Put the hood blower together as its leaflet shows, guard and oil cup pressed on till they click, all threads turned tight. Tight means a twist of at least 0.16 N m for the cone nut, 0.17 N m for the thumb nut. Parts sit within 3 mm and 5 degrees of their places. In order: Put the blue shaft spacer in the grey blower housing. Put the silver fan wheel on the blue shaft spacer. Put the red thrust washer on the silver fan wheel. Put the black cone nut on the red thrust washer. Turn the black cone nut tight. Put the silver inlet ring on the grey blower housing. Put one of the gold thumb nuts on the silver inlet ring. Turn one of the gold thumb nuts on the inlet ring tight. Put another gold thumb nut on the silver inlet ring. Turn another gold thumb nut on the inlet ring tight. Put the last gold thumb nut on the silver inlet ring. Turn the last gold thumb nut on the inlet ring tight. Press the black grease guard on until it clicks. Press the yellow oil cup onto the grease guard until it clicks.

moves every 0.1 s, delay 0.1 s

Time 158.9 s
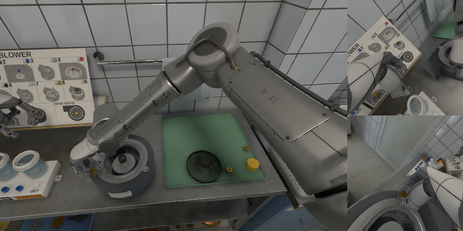C544 R426638324501600500404501472017t516533634i526566635m507566635r489547560e521537333 L380598339500600500474500403040t514478634i525421635m507421635r489457571e347528232

R502500498499515501500t497515495
R502500499500516501500t496515495
R502500498501518500500t496515495e514534505
R502500498500530499500t496514496
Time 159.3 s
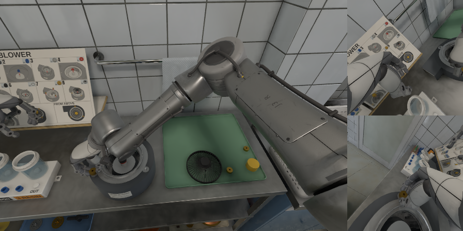C544 R426638323500600499400500494017t516534633i526567635m507567635r489547560e530548336 L380598339500600500474500403040t514478634i525421635m507421635r489457571e346528232

R501500499500543500500t496514496i498492498m500492497
R502499499501550500500t496514496e493543493
R502500499501551500500t496514495
R501500499501551500500t496514495e468525485
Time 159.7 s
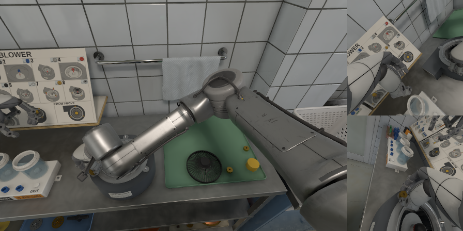C544 R427638323500600499413501550017t516534633i526567635m507567635r489547560e532566335 L380598339500600500474500403040t514478634i525421635m507421635r489457571e347528232

R502500499501547499500t497511497i499494498m500494498
R502499499501529499500t499504499i500498499m500498499
R502499499t500501500i500501500m500501500
Rt500500499i500501500m500501500
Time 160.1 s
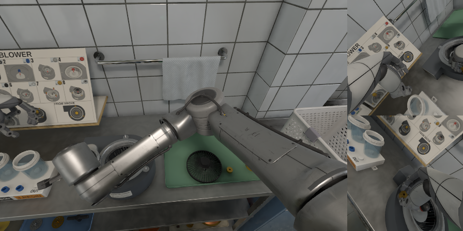C544 R427638323499600500459500591018t516533634i526567635m507567635r489547560e522575330 L380598339500600500474500403040t514478634i525421635m507421635r489457571e347528232

R502499500500496499500t500500499i500502500m500501500
R501499500500477499500t500499500m500501500e515487509
R501498499500456500500t500498500i500503500m500503500
R502497499500447500500t499497500i500504500m500504500e533474516
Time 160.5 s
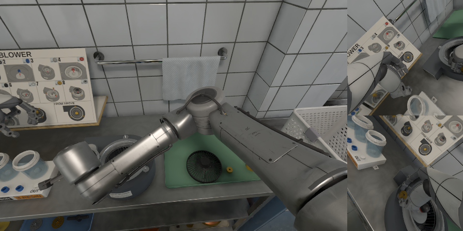C544 R427638323500600500447500585021t515531633i526569635m507569635r489547560e524573332 L380598339500600500474500403040t514478634i525421635m507421635r489457571e347528232

R502497500499445501500i500503500
R502498499499445500500i500502500m500503500r500498504e511457508
R501498498499448501500t500499501r500497507 Le500499503
R500497499498461502500r500497507
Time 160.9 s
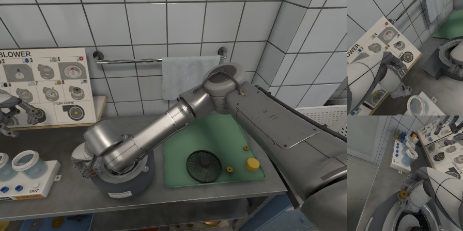C544 R426637323502600501402502520028t515528633i526573635m507573635r489546561e533557336 L380597339500600500474500403040t514478634i525421635m507421635r489457571e346528232

R499495502499476502500r500499506
R500497502500483501500r500500504e488487495
R501498501500484500500r500500503e507524504
R504499498499483500500e510534505
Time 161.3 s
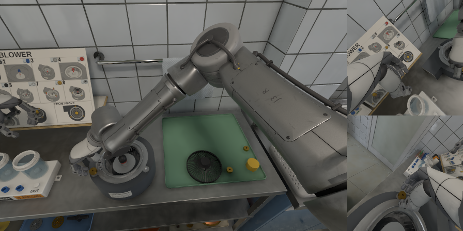C544 R426638324500600501403500476030t515528634i526573635m507574635r489544570e526541334 L380598339500600500474500403040t514478634i525421635m507421635r489457571e347528232

R503499498500482500500e505536502
R500500498500473499500e500552498 Le499505501
R500500498500462499500
R501501498500453500500t500503500i499497500m500497500
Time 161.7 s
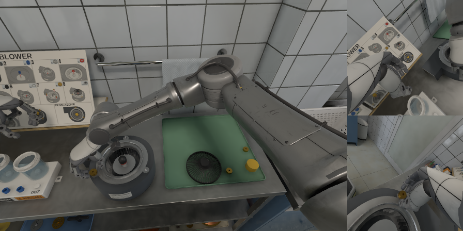C544 R426639324500600500415500447029t515529634i526574635m507574635r489544571e528558335 L380599339500600500474500403040t514478634i525421635m507421635r489457571e346528232

R501500499500448500500t501503500i499495500m500495500e450517476
R501501497500456499500t501504500i500495500e447501475
R500499498500477499500t501504500i500495500m500495500
R501499499501493499500t500499500i500495500m500495500
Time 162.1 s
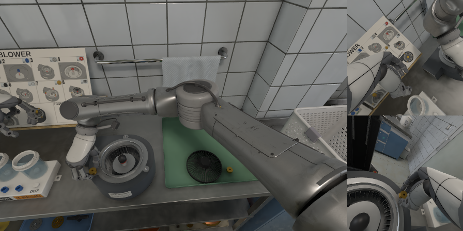C544 R426638323499600499463499407023t515531634i525570635m507570635r489544571e513566327 L380598339500600500474500403040t514478634i525421635m507421635r489457571e347528232

Ri500495500m500495500
Ri500500499m500498500
Rt501509498i499498499m500498499
Rt501515497i499494498m499495498r500500497
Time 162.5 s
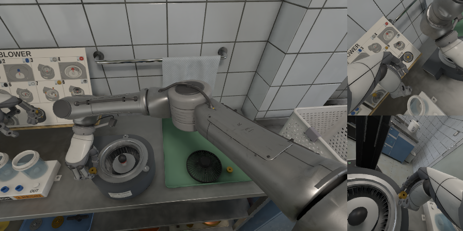C544 R426638323500600499475499403020t515529634i526566636m507566636r489544571e510566326 L380598339500600500474500403040t514478634i525421635m507421635r489457571e347528232

Rt501514497m499495497
R502499499500500500500t501512497i499493498r500500497e498509497
Rt501512497m500494498r500500497e500516496
R501499499500513500500t501512497m500494498r500500497
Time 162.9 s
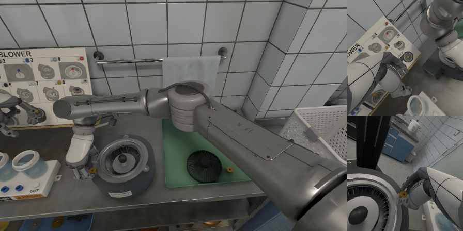C544 R426638323500600500475500403017t516532634i526566636m506566635r489544568e510567326 L380598339500600500474500403040t514478634i525421635m507421635r489457571e347528232

R501499499501535500500t501513497i499492498r500500497e535499518
R502499500501547500500t501515496m500493497r500501497
R502499501500549501500t501517495i498491497r500501497
R502499500500546501500t501516495m500492497r500501497e529473514
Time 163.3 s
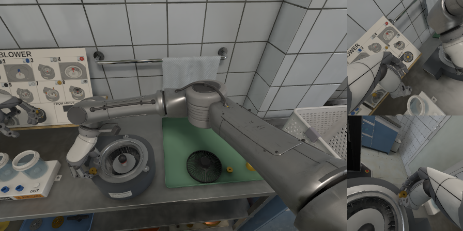C544 R426638323501600501437501422017t516533634i526566636m507566635r489544564e523568332 L380598339500600500474500403040t514478634i525421635m507421635r489457571e347528232

R502499500500540501500t501516495
R502499500500535501500t500516495r500501498e510475505 L500499499
R503499499500532501500t500516495
R503500498500537501500t500516495r500502499
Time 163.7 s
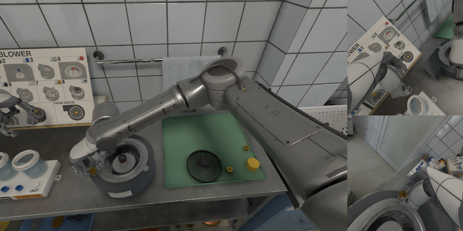C544 R426638324502600500406502467017t516533634i526567636m507566635r489545561e532556336 L380598339500600500474500403040t514478634i525421635m507421635r489457571e347528232

R502500498500545501500t500515495
R502499499501550501500t500515495
R502499499501553501500t500515495i498490496
R502499499501555500500t500515495e473534482
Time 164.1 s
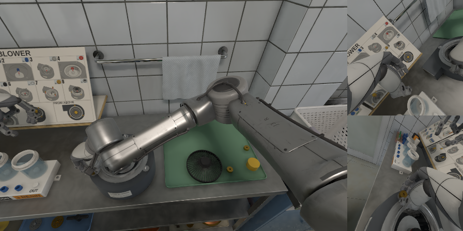C544 R426637323501600499407501536017t516533634i526567636m507566635r489547560e536572335 L380597339500600500474500403040t514478634i525421635m507421635r489457571e347527231

R502499499501555500500t500515495
R502499499501543499500t500508498i499494499m500496498e466516482
R502498498501520499500t500501500i500500501m500501500
Rt500499500i500501500
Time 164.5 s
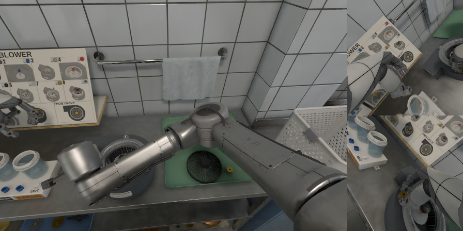C544 R427638324499600498457501590017t516533634i526567635m507566635r489547560e525585328 L380598339500600500474500403040t514478634i525421635m507421635r489457571e347528232

Rm500501500
R501499499501487500500t500499500i500501500
R500498499501465500500i500501500m500501500
R501498500500450500500t499496500i500505500m500505500e533475519
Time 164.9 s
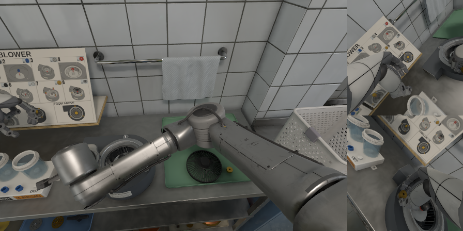C544 R427638323500600499453500588021t515532634i526569636m507568636r489547560e525584328 L380598339500600500474500403040t514478634i525421635m507421635r489457571e347528232

R502497500499446500500t499496500m500507500r500498505
R502497499499446501500i499503500
R501498499499447501500t500499500m500502500r500499506e506452511
R500498500499452501500r500499506
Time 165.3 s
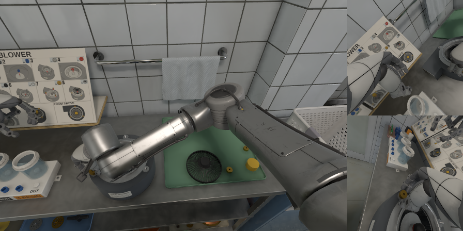C544 R427638323502600500405502530030t515528634i526574636m507575636r489545564e536572335 L380598339500600500474500403040t514478634i525421635m507421635r489457571e346528232

R500496501498461502500m500499500r500499505
R500496501499468502500r500499504e482472497
R500497501500470501500r500499502e492513497
R501499500500465500500e492547494
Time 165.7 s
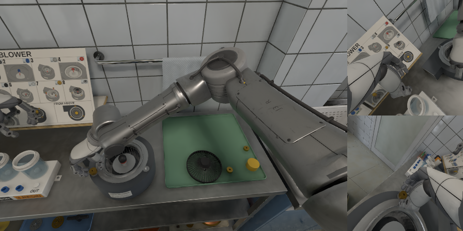C544 R427638324500600500405500469029t515528634i525574636m507574636r489544570e531551336 L380598339500600500474500403040t514478634i525421635m507421635r489457571e347528232

R502500499499457499500
R502501498499451499500t500502501i500495500m500496500
R500501497499448500500t500502501i500494500m500494500e446513476
R500500497499458500500t500503501i500494500m500494500e449498477
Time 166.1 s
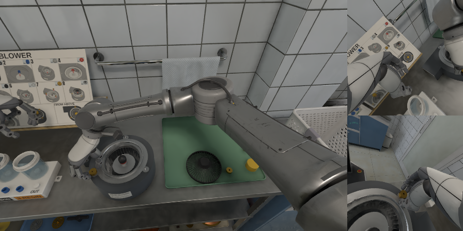C544 R426639324500600501440500420026t515530634i525573636m507573636r489543571e522568332 L380599339500600500474500403040t514478634i525421635m507421635r489457571e346528232

R501498497499479499500t501506500i500493500m500494500
R502498498500494499500t500501499i500498499m500494499
Ri500499499m500494499
Rt501509498i499495499m500498499
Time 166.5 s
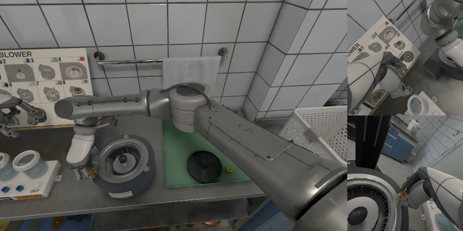C544 R427639323500600499475499403019t515531635i526567636m507567636r489543571e511567327 L380598339500600500474500403040t514478634i525421635m507421635r489457571e347528232

Rt502516496i499492498m499495497r500500497
Rt502522494i499490497m499492496
R502499499500512500500t502519495r500500497
R501499500501534500500t502518495m500493497r500500497e532492518
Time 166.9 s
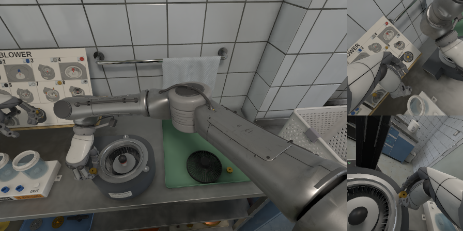C544 R426639323500600499475499403017t515532634i526566636m506565635r489543569e510567326 L380598339500600500474500403040t514478634i525421635m507421635r489457571e347528232

R502499500501548500500t502519495m500493497r500500497
R502499500500550500500t502520494i497490497m500492497r500500497
R501499500500545501500t502519494m500491496r500500497e519459510
R501499499500533502500t502519494i497489497r500501497e504453502
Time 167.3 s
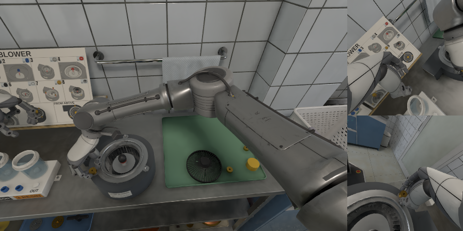C544 R426638323502600500424502435016t516533635i527566636m507566636r489543566e525559334 L380598339500600500474500403040t514478634i525421635m507421635r489457571e347528232

R501499499500522502500t502519494r500501497e493459497
R501499500500518501500t502519494
R502499500500517501500t502520494r500501498e492477495
R502499498500517500500t502519494
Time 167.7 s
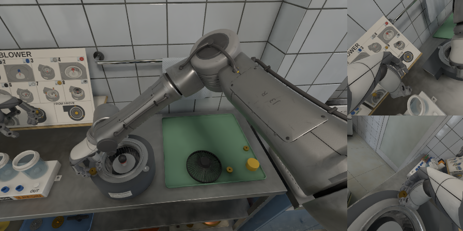C544 R426638324501600500405501470017t516533635i526566636m507566635r489544562e523540333 L380598339500600500474500403040t514478634i525421635m507421635r489457571e347528232

R502499498499518500500t502519494r499502499
R503500498500530500500t502520494
R502500498501545500500t502519494
R502499499501554501500t502519494e505560496
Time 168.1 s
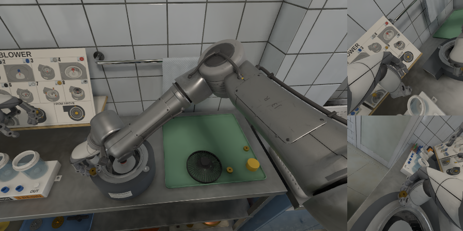C544 R427639323502600499400502502016t516533635i526566636m507566635r489546560e531552336 L380598339500600500474500403040t514478634i525421635m507421635r489457571e347528232

R502499499501555501500t501518494i498488496m499490496
R501500499501555500500t501518494e473531486
R502499499501554499500t501516496i498490497m499492497
R502499499501536499500t500507499i499496499m500497499
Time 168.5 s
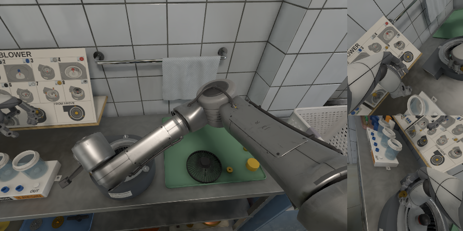C544 R426639323500600498426501567016t516534634i526566636m507566635r488547560e528572333 L380598339500600500474500403040t514478634i525421635m507421635r489457571e347528232

R502499499501514499500t500501500i500501500m501501500
Rt500500499
R502499499501498499500t500500499i500501500m500501500
R501498499501480499500t500499500i499501500m500501500e511489507
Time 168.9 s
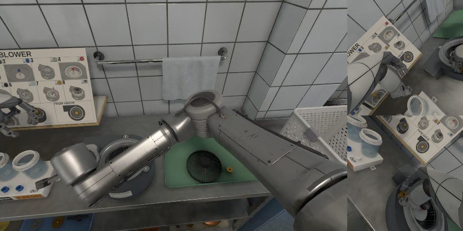C544 R427638323499600499461501592020t515532635i527568636m507568636r488547560e522576330 L380598339500600500474500403040t514478634i525421635m507421635r489457571e347528232

R501498500500459500500t500498500i499502500m500502500
R502497500499448500500t499495500i499506499m500506499r500499502e532476516
R502497500499446501500t499494499i500506499m500507499r500499505e527468514
R501498499499445501500t500497500m500504500r500499506
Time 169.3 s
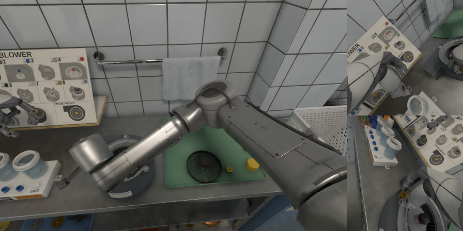C544 R427638323501600500421501561025t515530635i526571636m507571636r489546561e530569334 L380598339500600500474500403040t514478634i525421635m507421635r489457571e347528232

R501498498499446501500t500500499i500501500r500499506
R500496499499458502500t500502500m500499500r501499505e478436495
R500496501498474502500i500499500r501498504e471444489
R501497502499482501500e471457486
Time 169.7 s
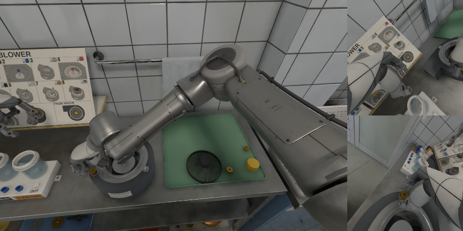C544 R426638323501600500400501490031t515527634i526575636m507575636r489545568e529547336 L380598339500600500474500403040t514478634i525421635m507421635r489457571e347528232

R501498501500485501500e482484492
R501498499501485500500r500500501
R502499496500483499500t500499500
R502499498500479499500e515558507
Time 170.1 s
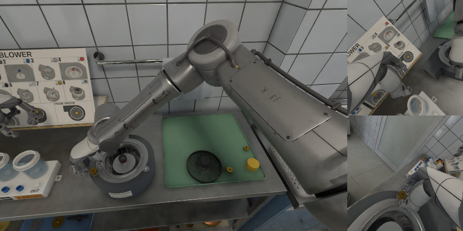C544 R426638324500600500406500466029t515528634i526574636m507574635r490543571e524540334 L380598339500600500474500403040t514478634i525421635m507421635r489457571e347528232

R501500499500467500500e503570499
R502501500500456500500t500501500i500498500m500498500
R501501499500450499500t501503500i500494500m500495500
R500501497500450499500
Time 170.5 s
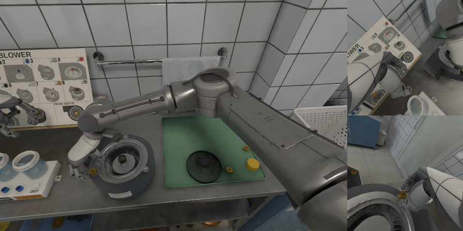C544 R426638323499600500433500426028t515529634i526573636m507574635r489543571e524564333 L380598339500600500474500403040t514478634i525421635m507421635r489457571e346528232

R501500497499467499500t501503500i500494500m500495500
R502500498500488499500t500498500i500494500m500495500
R503499499501498499500t500499500i500494500m500495500
R503499500i499499499m500495500
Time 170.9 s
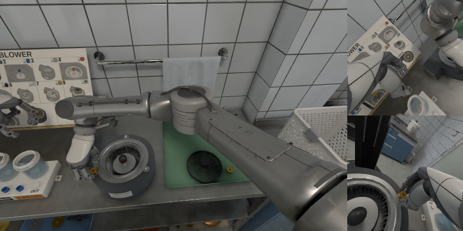C544 R427639323499600499475499403021t515530634i526567636m507567635r489543571e512569326 L380599339500600500474500403040t514478634i525421635m507421635r489457571e347528232

Rt500501500i499497499m500499500
Rt501508498i499494498m499497498r500500499
R501500500500504499500t501514497i499491498m499494497r500500497
R502500500501523500500t501517495i498489496m499492496e521496513
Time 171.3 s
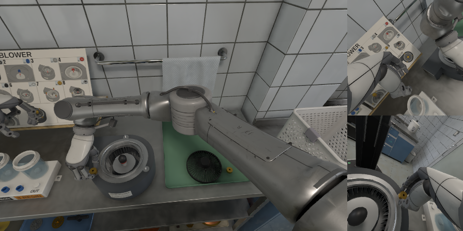C544 R426639323500600499475499403019t515530634i526565636m507565636r489543571e511569326 L380598339500600500474500403040t514478634i525421635m507421635r489457571e347528232

R502499501501543500500t501516496r500500497
R503499501500551500500t501516496i497489496r500500497
R502499501500551501500t501515496m500492497r500500497e532465516
R502499500500543501500t501514496i498488496r500500497e513449509
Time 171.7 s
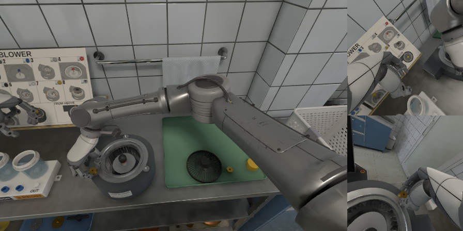C544 R426638323502600500429501429016t516532634i526565636m506565635r490543567e525564333 L380598339500600500474500403040t514478634i525421635m507421635r489457571e347528232

R502499500500534501500t500514496i498487496r500500497e506463504
R503499500500530501500t500514496r500501497e511494503 Le499501503
R503500498500530501500t500515496r500501497
R504500498500538501500t500515496
